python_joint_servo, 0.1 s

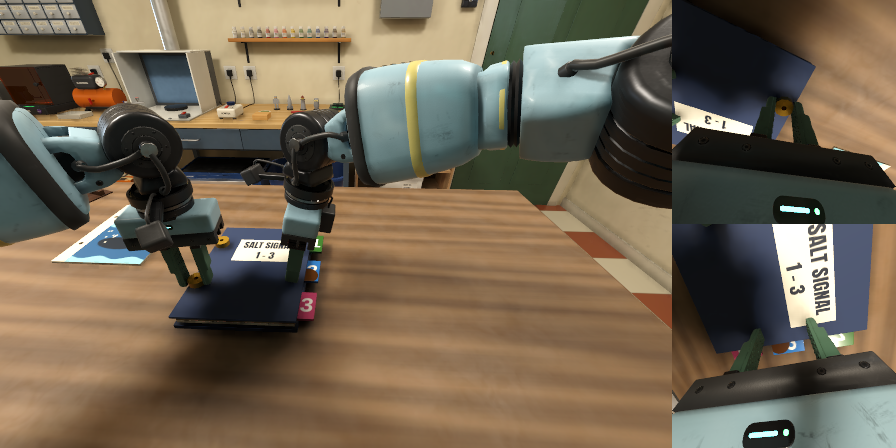R joints 155 5 -123 73 -45 63 148, 593 12 41, 4 21 -98, 99 -14 1, 59. L joints 136 32 -90 89 -81 96 -122, 568 165 48, 0 0 -100, -1 100 0, 23. Torso joints 268. Base. Head -7 34. Camera 242 -12 347, 82 -11 -56, -13 -99 0
right.servo_j([2.698, 0.091, -2.154, 1.268, -0.792, 1.096, 2.591])
right.gripper.move(0.059)
left.servo_j([2.382, 0.565, -1.577, 1.554, -1.408, 1.671, -2.134])
left.gripper.move(0.023)
torso.move(0.268)
base.move(0.000, 0.000, 0.000)
head.move(-0.129, 0.595)

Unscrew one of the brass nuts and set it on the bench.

right.servo_j([2.697, 0.090, -2.158, 1.275, -0.798, 1.085, 2.595])
right.gripper.move(0.060)
left.servo_j([2.388, 0.566, -1.586, 1.556, -1.402, 1.664, -1.645])
left.gripper.move(0.012)
